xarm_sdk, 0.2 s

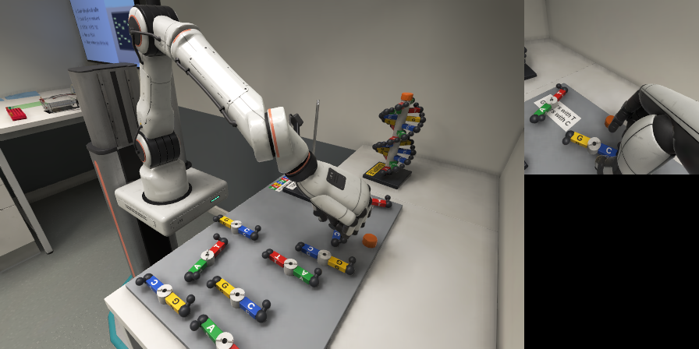R 661 59 973, -10 35 -93, 96 27 0, 29, tips 21 32 177, 22 101 178, 9 62 105, -14 57 94, -30 55 84. Base. Camera 819 -453 1373, -52 70 -48, 80 59 -1
arm.set_servo_cartesian([661.4, 59.3, 973.0, -179.8, -21.1, 105.5])
arm.set_gripper_position(178)
arm.move_thumb(21.4, 31.8, 176.7)
arm.move_index(21.7, 101.5, 177.9)
arm.move_middle(9.1, 61.9, 104.8)
arm.move_ring(-14.0, 57.1, 93.6)
arm.move_little(-30.1, 55.4, 84.2)
base.move(0.0, 0.0, 0.0)

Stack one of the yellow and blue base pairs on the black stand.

arm.set_servo_cartesian([661.5, 60.2, 965.2, -179.8, -21.1, 105.5])
arm.set_gripper_position(147)
arm.move_thumb(21.4, 36.8, 176.7)
arm.move_index(21.7, 97.5, 177.9)
arm.move_middle(9.0, 61.2, 104.4)
arm.move_ring(-14.0, 56.9, 93.0)
arm.move_little(-29.8, 55.4, 84.3)
base.move(-0.1, 0.0, 0.0)
